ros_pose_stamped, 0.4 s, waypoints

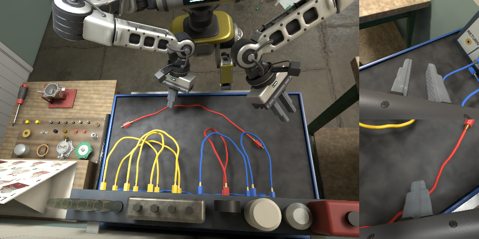R 386 -131 52, 47 -31 -83, -48 -87 5, 0. L 498 200 156, 50 55 -67, 74 -67 0, 25. Base. Camera 735 -30 748, -38 -10 -92, 4 99 -12
right_pose: {position: {x: 0.3860, y: -0.1308, z: 0.0525}, orientation: {x: 0.928, y: -0.232, z: 0.276, w: 0.096}}
right_gripper: {position: 0.0000}
left_pose: {position: {x: 0.4983, y: 0.1999, z: 0.1559}, orientation: {x: -0.836, y: -0.369, z: -0.373, w: 0.164}}
left_gripper: {position: 0.0245}
base: {forward: 0.0000, left: 0.0000, turn_left: 0.000}

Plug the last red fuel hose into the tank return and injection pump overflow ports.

right_pose: {position: {x: 0.3787, y: -0.2195, z: 0.0664}, orientation: {x: 0.834, y: -0.429, z: 0.291, w: 0.188}}
left_pose: {position: {x: 0.4870, y: 0.1519, z: 0.1538}, orientation: {x: -0.824, y: -0.394, z: -0.366, w: 0.179}}
base: {forward: 0.0001, left: 0.0000, turn_left: 0.000}
